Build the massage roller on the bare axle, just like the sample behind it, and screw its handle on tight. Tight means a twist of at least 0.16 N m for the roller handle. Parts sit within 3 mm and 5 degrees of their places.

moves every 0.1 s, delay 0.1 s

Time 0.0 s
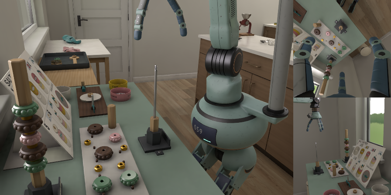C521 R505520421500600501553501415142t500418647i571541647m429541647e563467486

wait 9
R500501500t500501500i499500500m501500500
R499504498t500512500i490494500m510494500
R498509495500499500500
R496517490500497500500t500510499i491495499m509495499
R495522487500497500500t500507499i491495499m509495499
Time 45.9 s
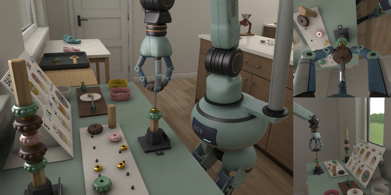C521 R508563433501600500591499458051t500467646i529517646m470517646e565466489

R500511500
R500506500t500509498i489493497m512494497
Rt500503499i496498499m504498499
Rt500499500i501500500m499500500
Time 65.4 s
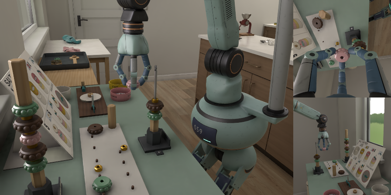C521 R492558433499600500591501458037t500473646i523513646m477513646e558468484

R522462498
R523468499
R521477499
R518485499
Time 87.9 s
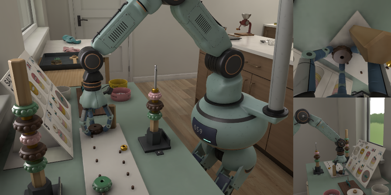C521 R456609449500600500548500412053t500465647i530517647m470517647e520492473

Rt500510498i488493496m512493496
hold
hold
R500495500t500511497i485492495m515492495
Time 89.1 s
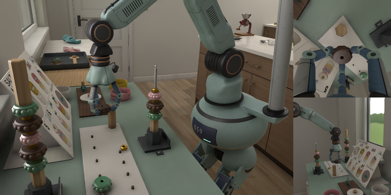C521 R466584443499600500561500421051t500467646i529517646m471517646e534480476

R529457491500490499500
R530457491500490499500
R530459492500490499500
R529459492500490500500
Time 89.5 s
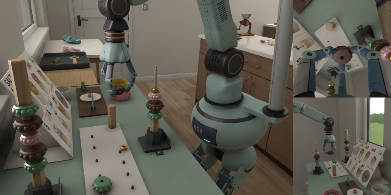C521 R479565439500600500572500431051t500467646i529517646m471517646e547472480

R529459491500490500500
R531460492500490499500
R532462492500490499500
R532467493500490499500
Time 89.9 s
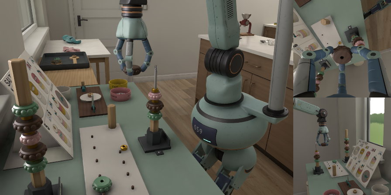C521 R492547435500600500582500443051t500467646i529517646m471517646e559467486

R530474495500490499500
R526481496500491499500
R522489496500493500500
R516498497500495500500
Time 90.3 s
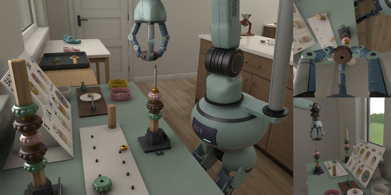C521 R504537433500600500589500455051t500467646i529517646m471517646e567465491

R510506499500497499500
R504509499
R501508499
hold
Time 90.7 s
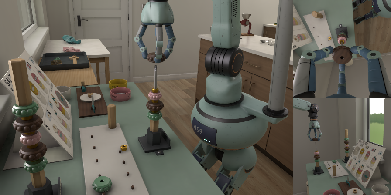C521 R508539432500600500591500458051t500467646i529517646m471517646e569465493

R500501500
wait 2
R500501500
R500503501
R500505501
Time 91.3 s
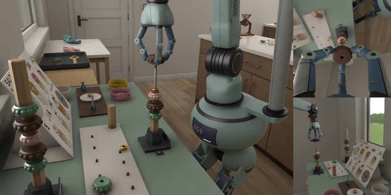C521 R508540432500600500591500458051t500467646i529517646m471517646e569465493

R499505500
R499505500
R500505500
R501505500
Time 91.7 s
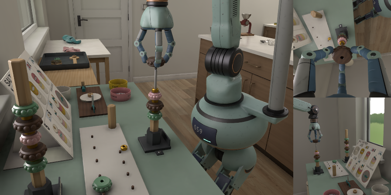C521 R508542432500600500591500458051t500467646i529517646m471517646e569465493

R500504500
R500503500
hold
hold
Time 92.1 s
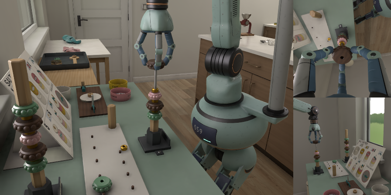C521 R508544432500600500591500458051t500467646i529517646m471517646e569465493

R500500500
hold
R500502500i485490494m516492494
R500505500
R500511500
R500518500
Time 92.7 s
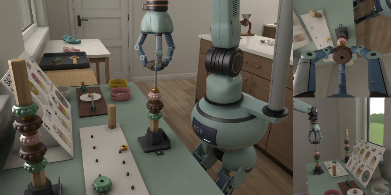C521 R508545432500600500591500458051t500467646i529516646m471517646e569465493

R500521500
R500522500
R500520500
R500516500
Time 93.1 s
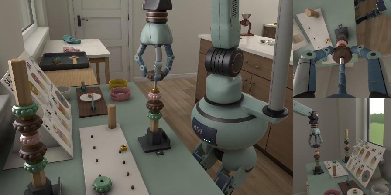C521 R508554432500600500591500458051t500467646i529516646m471517646e567465491

R500512500
R500508500
R500504500t500506498i492495498m508496498
Rt500499500i499500500m501500500
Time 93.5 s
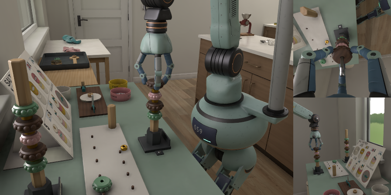C521 R508560432500600500591500458051t500467646i529516646m471517646e566466490

Rt500498500i502501500m498501500
Rt500496500i503502500m497502500
Rt500494500i505503500m495503500
Ri505503500m495503500
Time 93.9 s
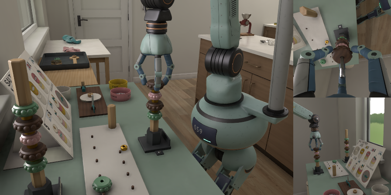C521 R508560432500600500591500458056t500464646i531518647m469518647e566466490

Ri503502500
Rt500499500m498501500
hold
hold
R500495500
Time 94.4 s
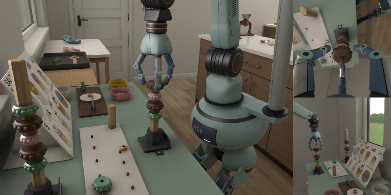C521 R508560432500600500591500458066t500459646i535520647m465521647e566466490

R500489500
R500478500
R500469500t500506500i495497500m505497500
R500467500t500512500i489494500m510494500
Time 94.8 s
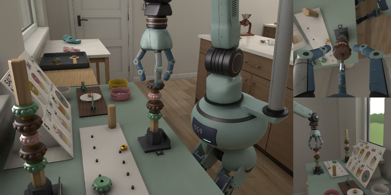C521 R508555432500600500591500458066t500459646i535520647m465521647e567465491

R499469501500499500500t500512500m510494500
R495476502500497500500t500511500i490495500m510494500
R491486503501496500500t500503499i495498499m504497499
R486501503501494499500t500504500i496498500m503498500
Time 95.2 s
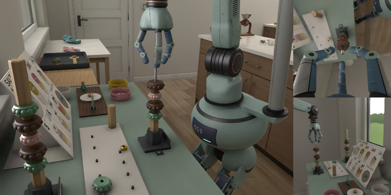C521 R507542433500600500592500460042t500472647i525514647m475515647e569465493

R482514503500491499500t500503499i496497498m504498498
R480528499500490499500t500508498i491494497m510495497
R480538494501490500500t500501500i498499500m502499500
R481544490501491500500t500504499i494497498m505497498
